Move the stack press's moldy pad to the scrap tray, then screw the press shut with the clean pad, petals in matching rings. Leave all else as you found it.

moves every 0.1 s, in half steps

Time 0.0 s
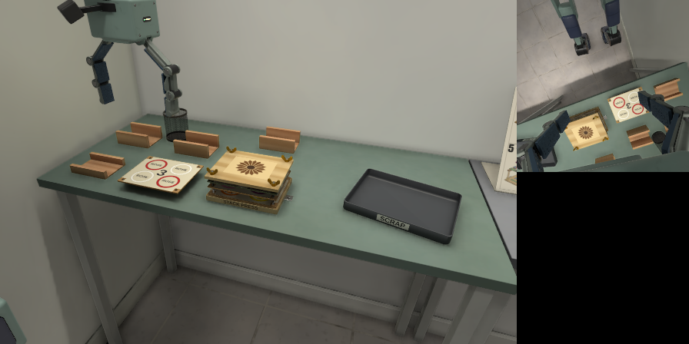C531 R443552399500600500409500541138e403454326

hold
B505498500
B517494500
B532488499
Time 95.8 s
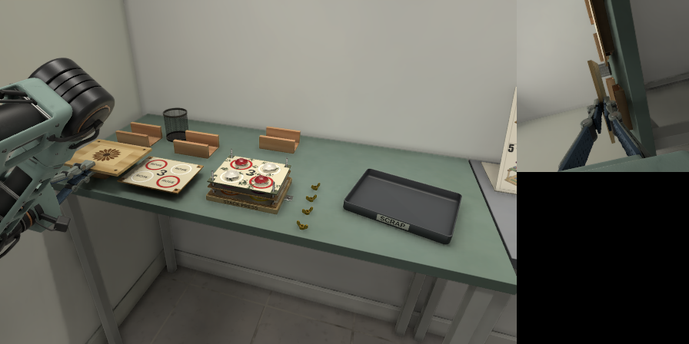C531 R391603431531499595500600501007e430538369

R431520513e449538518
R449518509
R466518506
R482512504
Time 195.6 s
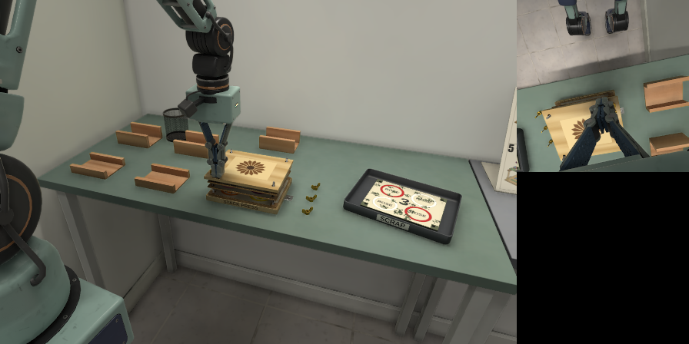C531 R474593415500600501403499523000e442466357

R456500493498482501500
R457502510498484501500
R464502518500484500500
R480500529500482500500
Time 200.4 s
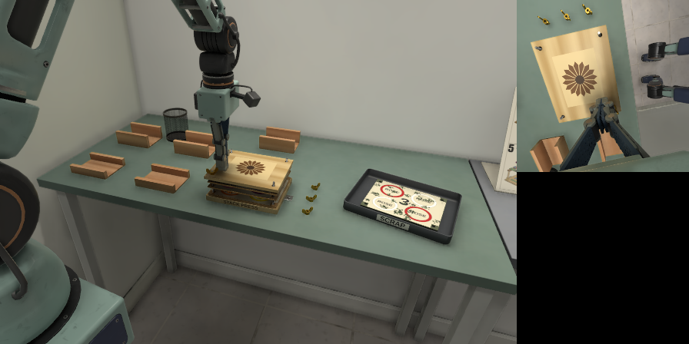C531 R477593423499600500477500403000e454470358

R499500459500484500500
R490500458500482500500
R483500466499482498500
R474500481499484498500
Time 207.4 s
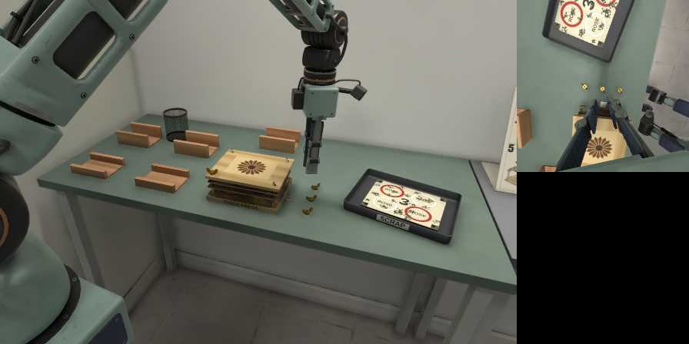C531 R528591420499600500509500400023e480484358

R513572501502468499500
R501558502502478499500
R498538501499486498500
R499518498
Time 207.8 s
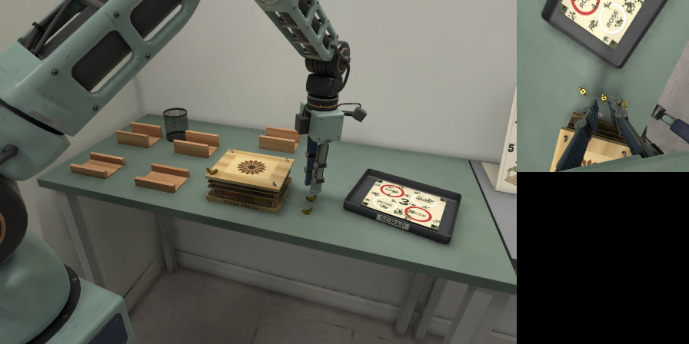C531 R530603420499600500527500404023e484490359

hold
R501498497502500499500
hold
R500500500
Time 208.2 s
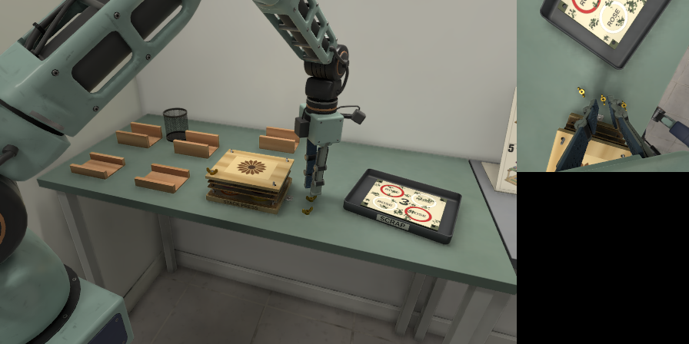C531 R530604420499600501528501404023e484490359

R499502503
R498512501
R497524497
R497530497
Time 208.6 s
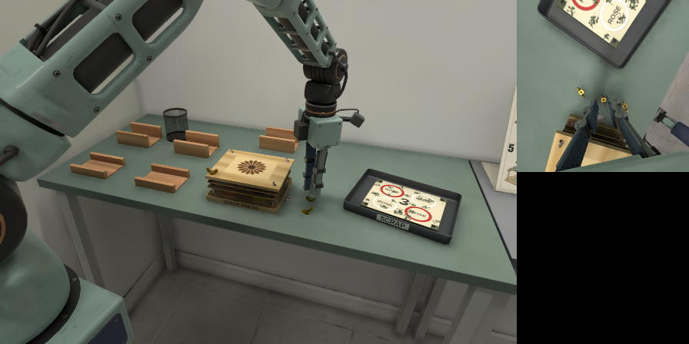C531 R529607420499600501528501404023e485490360

R499528498500498500500
R500520500
R500512500
hold
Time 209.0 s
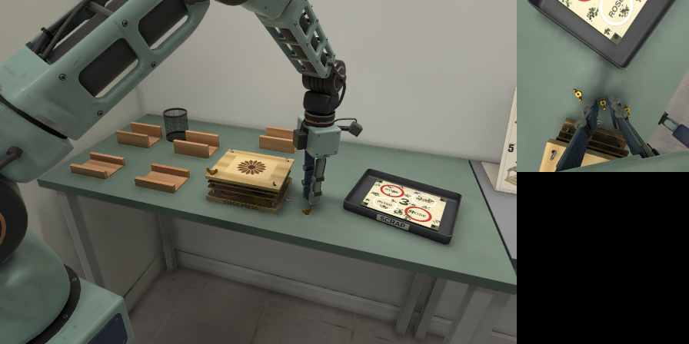C531 R529611420499600501529501404023e486493361

hold
R500502500500500500477
hold
hold
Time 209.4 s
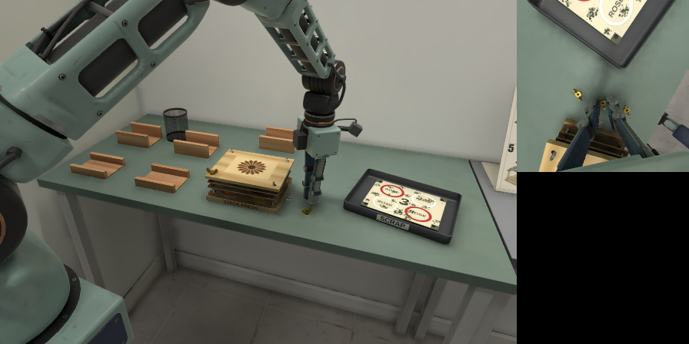C531 R529611420499600500529501404016e486493361

hold
hold
hold
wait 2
R500492500
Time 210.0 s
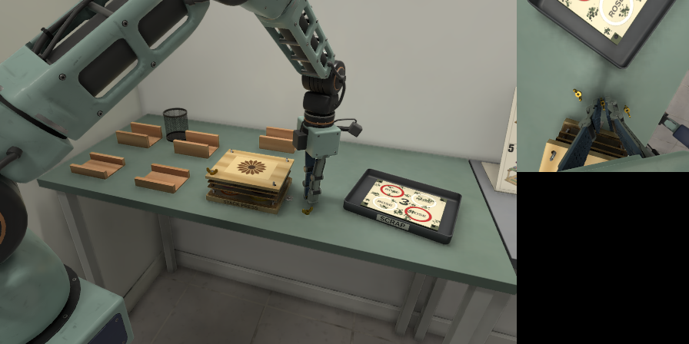C531 R529611420499600501529501404011e486493361

R500480500
R500458500
R500440500
R497426503
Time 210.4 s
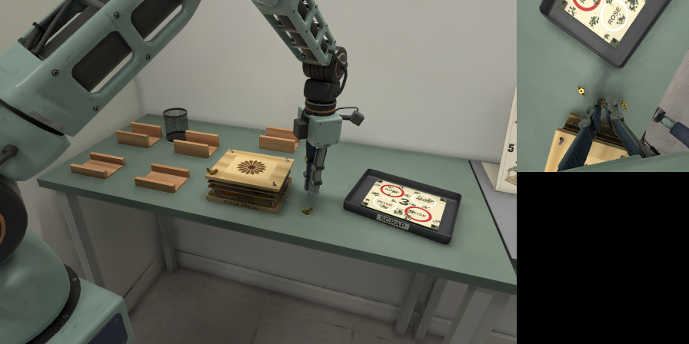C531 R529603420500600501529501404011e484489359

R493420510
R482432523
R469450540
R458474558498500501500
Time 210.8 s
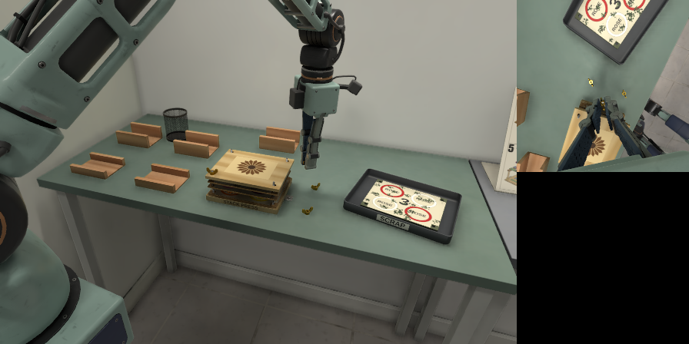C531 R526588425500600501529501404011e480484358

R451492567
R455512561
R466522546
R482518523
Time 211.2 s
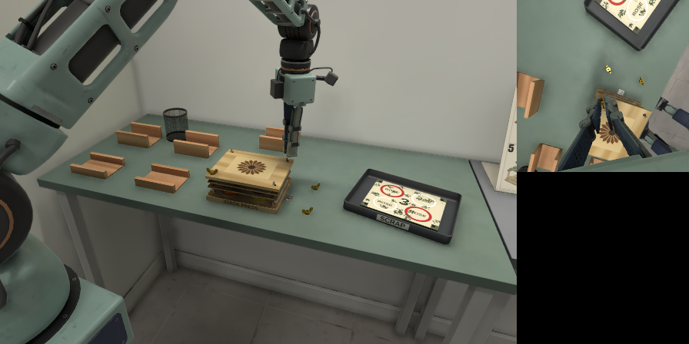C531 R516590437499600500529500404011e476488366

hold
hold
hold
hold
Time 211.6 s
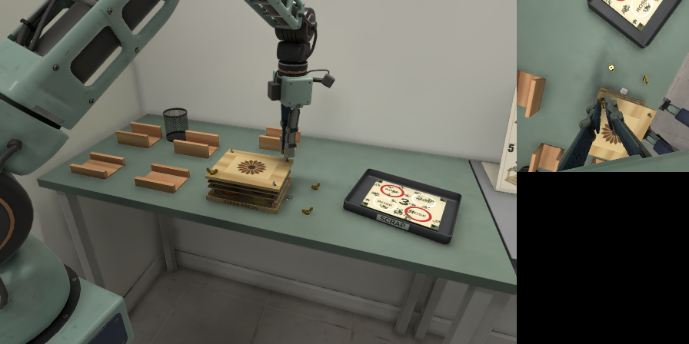C531 R516590438499600500529500404011e476488366

R499504498
R499508498
R499512498
R499514498
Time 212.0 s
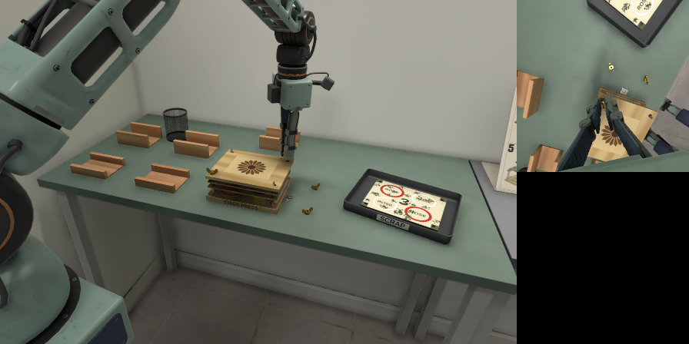C531 R515592438499600500529500404011e477489366

R499512498
R499516498500508500500
R499516498498546501500e486502513
R500516500499588503500e478504520
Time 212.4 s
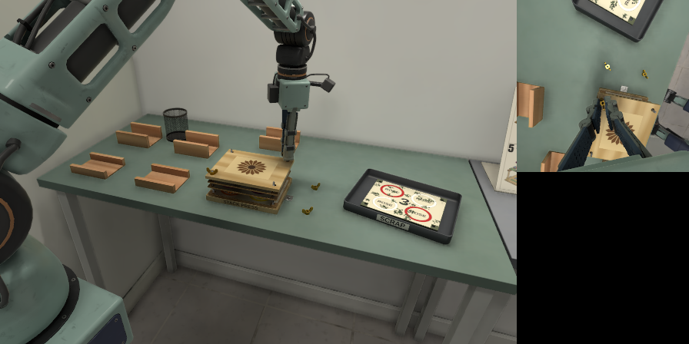C531 R516592438499600501506501400011e475488367

R498516501498610501500
R498516501498614501500
R498516501498614501500
R498516501500604500500
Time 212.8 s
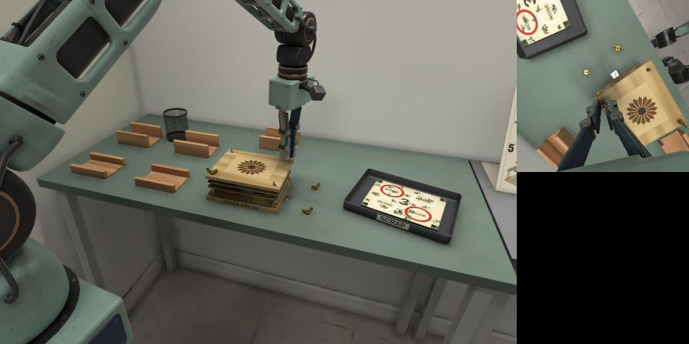C531 R516592437499600500431500428011e470488371

R498516501500566500500
hold
hold
hold
R499508503
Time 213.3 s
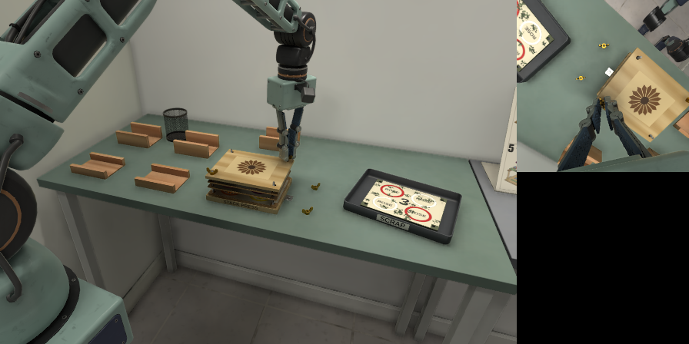C531 R516592437500600501418500443011e469488372

R499502503
R499494503
R498486501500492500500
R498486501500454500500
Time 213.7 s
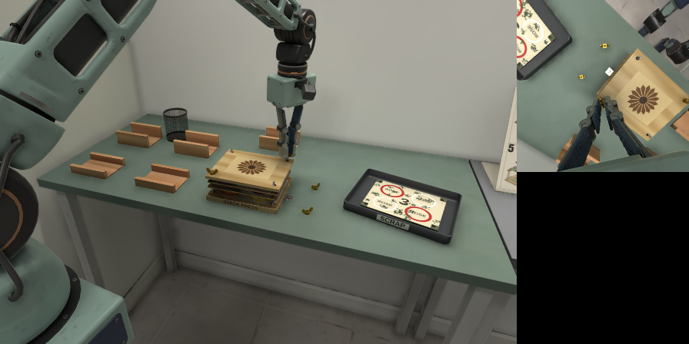C531 R516591438499600500422500437011e468488371

R500494500500414500500
R500500500500394500500
R499502498500390500500
R499500498500390500500
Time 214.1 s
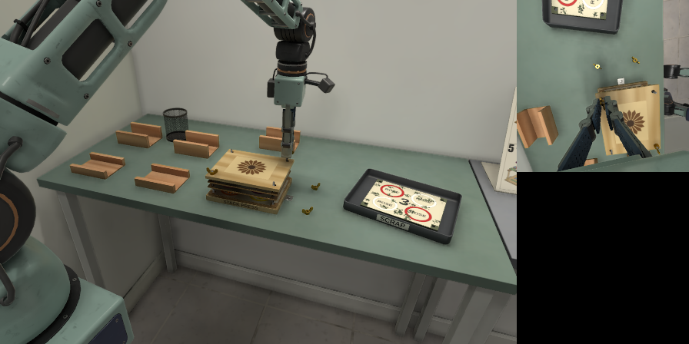C531 R515590438499600500489500401011e473487368

R500500500501398502500
R500500500501434502500
hold
hold
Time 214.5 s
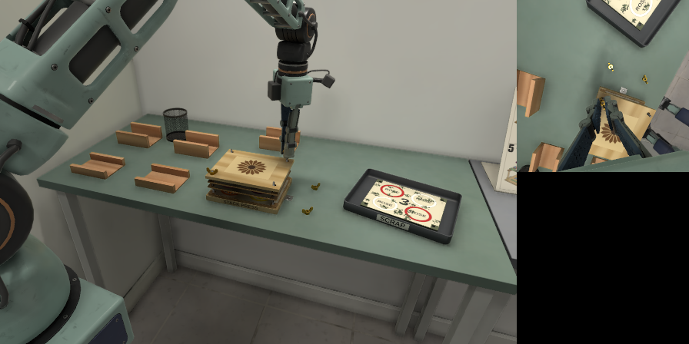C531 R515590438499600500528501404011e476488366

hold
R500504500499500498500
R500508500
R497514499
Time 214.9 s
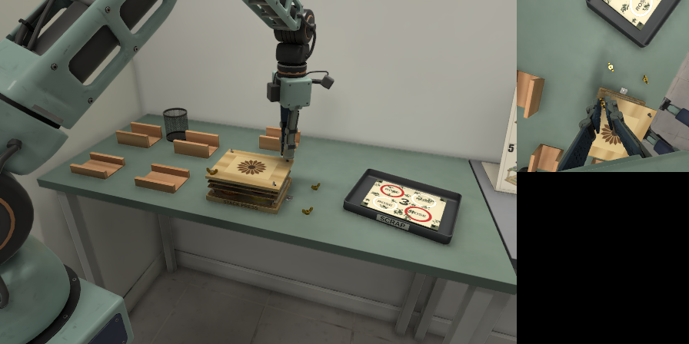C531 R515591438499600500528500404011e476488366

R499514498
R500512500
R500512500500508500500
R500506500500546500500
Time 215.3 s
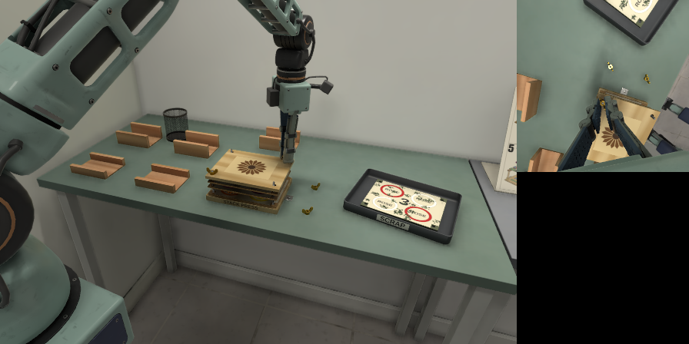C531 R515594437500600500526500404011e476489367

R500502500500588500500
R501502502500606500500
R501502502500608500500e474500520
R503502501500610500500
